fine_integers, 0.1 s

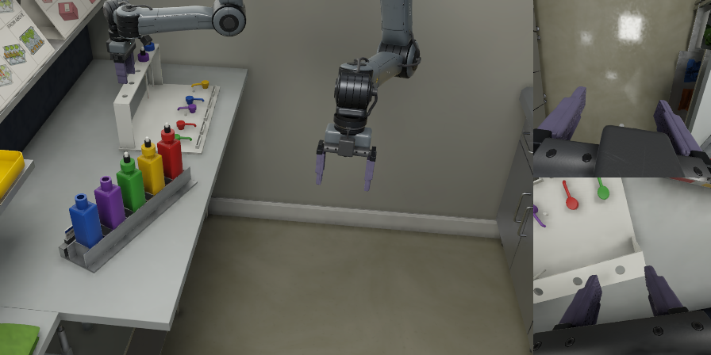R 168 -539 262, 1 1 -100, 89 46 1, 58. L 343 352 359, 16 7 -99, 42 -91 0, 94. Base. Camera 1325 870 1183, -64 -48 -60, -60 80 1
16827,-53925,26175,16363,26798,108,5826,34287,35200,35932,-30204,-6687,-2619,9400,0,0,0

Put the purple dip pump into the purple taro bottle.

12541,-57183,26175,16138,26954,-26,5826,34303,35172,35935,-30201,-6688,-2616,9400,-2,-2,-1
